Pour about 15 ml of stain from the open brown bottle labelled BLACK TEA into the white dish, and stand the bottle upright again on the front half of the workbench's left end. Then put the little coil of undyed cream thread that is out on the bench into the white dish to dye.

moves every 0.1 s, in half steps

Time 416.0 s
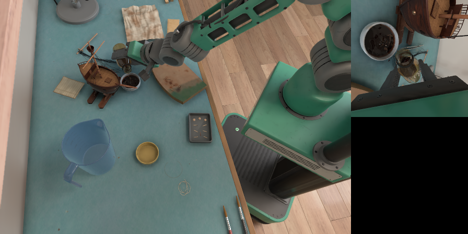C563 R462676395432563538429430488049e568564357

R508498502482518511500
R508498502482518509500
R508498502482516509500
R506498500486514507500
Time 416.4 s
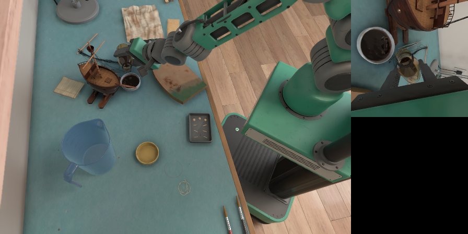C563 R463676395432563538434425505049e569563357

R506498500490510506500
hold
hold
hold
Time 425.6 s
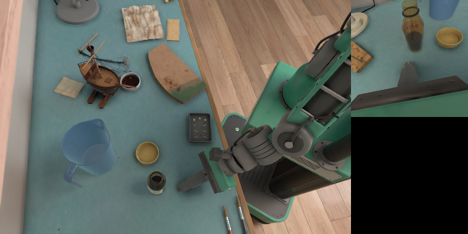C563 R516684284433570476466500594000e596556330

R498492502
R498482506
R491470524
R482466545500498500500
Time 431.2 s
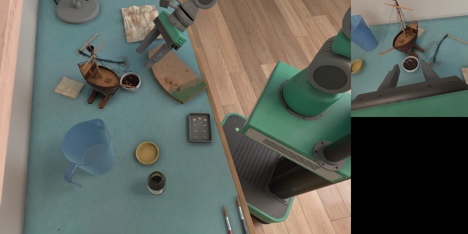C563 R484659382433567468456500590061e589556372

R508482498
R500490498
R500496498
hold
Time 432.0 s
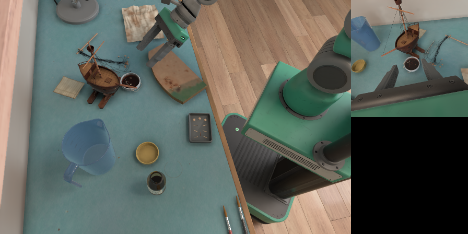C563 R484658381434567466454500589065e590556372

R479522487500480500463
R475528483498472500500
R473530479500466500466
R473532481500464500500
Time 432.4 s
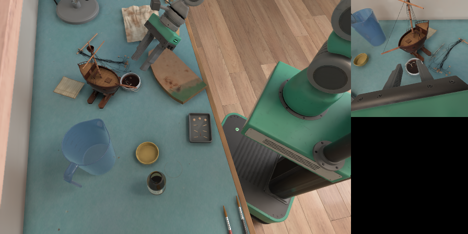C563 R479663377442567454438500579036e580563379

R475530481500462500480
R477530481500462500500
R479530481500464500495
R481532481498466502500
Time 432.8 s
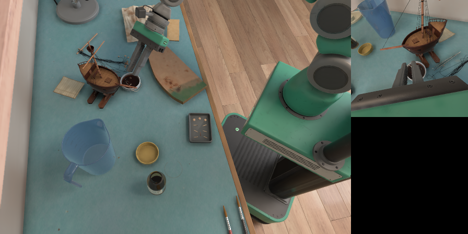C563 R474669374455567441421500561013e568575387

R483530481498468502500
R485532483500474500500
R487526483500482500500
R493518488500490500500
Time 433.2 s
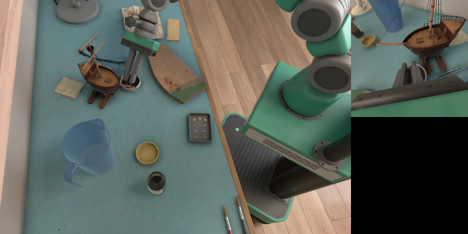C563 R471675370468567433410500543013e559588391

R496512492500496500500
R498504496
hold
hold
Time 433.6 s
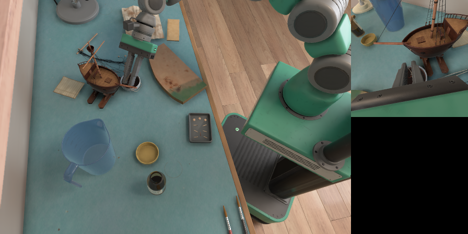C563 R470677369470567432409500540013e558589391

R500500500
hold
R500504500
R500508500
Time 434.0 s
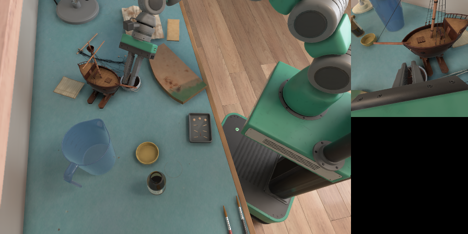C563 R470678368470567432409500541013e558589391

R500512500
R500512500
R500510500
R500508500
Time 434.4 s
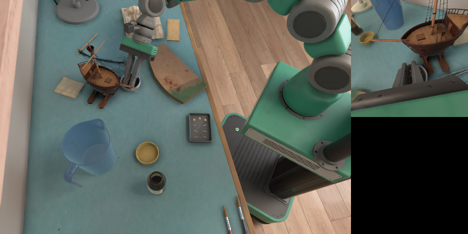C563 R470680368470567432409500540013e557591391

R500506500
hold
hold
R500500500500500500493
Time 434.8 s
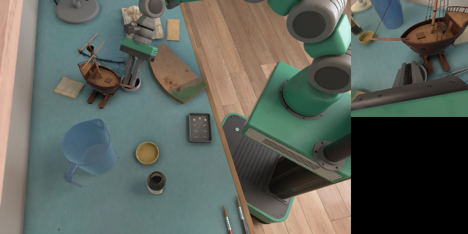C563 R470681368470567432409500541013e557591391

R500500500500500500493
R500500500500500500493
hold
R500500500500500500494
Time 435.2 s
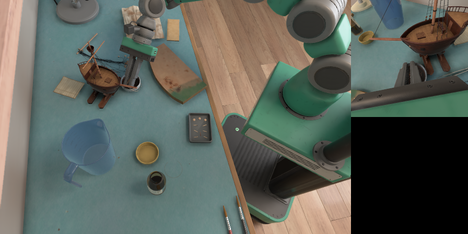C563 R470681368470567432409500540003e557591391

hold
R500498500500500500495
hold
hold
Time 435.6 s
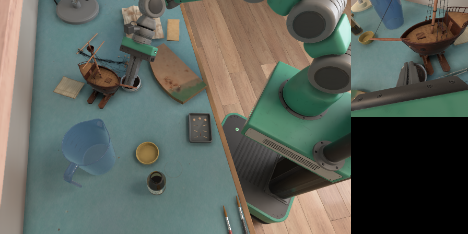C563 R470681368470567432409500540000e557591391

hold
hold
hold
hold
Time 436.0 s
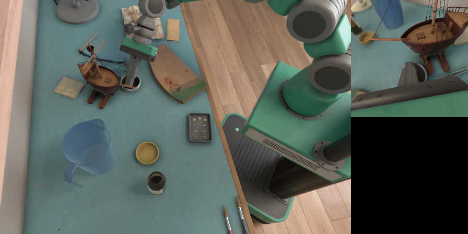C563 R470681368470567432409500540000e557591391

R500498502
R500496502
R500490504
R500484506
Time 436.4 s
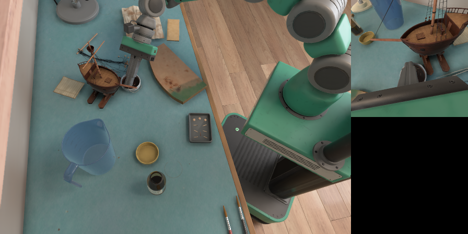C563 R470680369470567432409500541000e557591391

R500480510
R498478512
R497476514
R497478514
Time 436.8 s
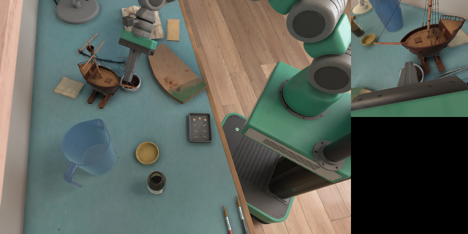C563 R470675371470567432409500541000e558590392

R497478514
R495480514
R496484512
R496488510
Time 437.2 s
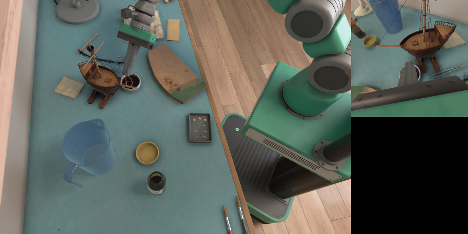C563 R469671374470567432409500541000e558591393

R498490508
R498494504
hold
hold
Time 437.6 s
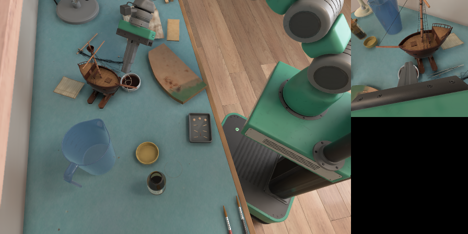C563 R468670375470567432409500541000e558591394

hold
hold
R500498500
R502496502500502500500
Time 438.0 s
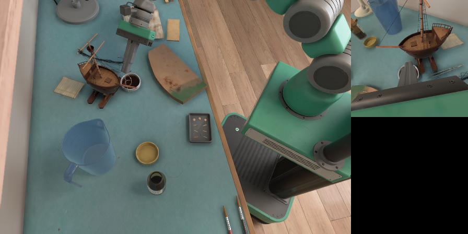C563 R468670375470567432409500540000e558591394

R504492502500506500500
R504488502500508500500
R504484504500510500500
R506482506500512500500
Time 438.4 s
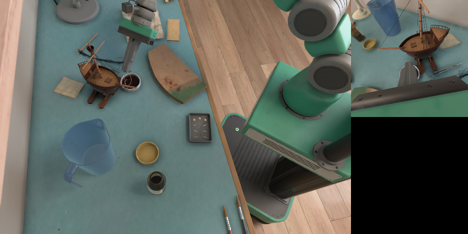C563 R469668375467567433410500544000e560586393

R508482506500514500500
R508484506500514500500
R508488506502512500500
R506490506500510500500
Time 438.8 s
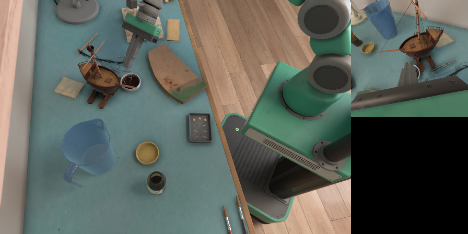C563 R471664377460567437416500554000e565579390

R504492504500508500500
R502496502
hold
hold
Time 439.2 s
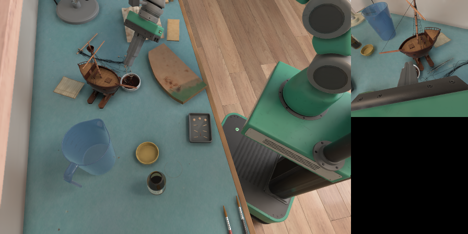C563 R471663378458567439418500557000e567577389

hold
hold
hold
hold
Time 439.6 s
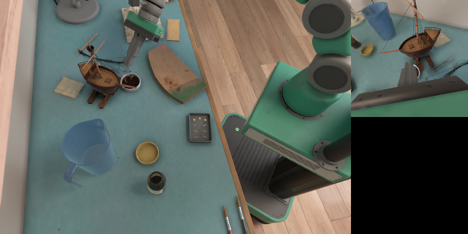C563 R471663378458567439418500557000e567577389

hold
hold
hold
hold
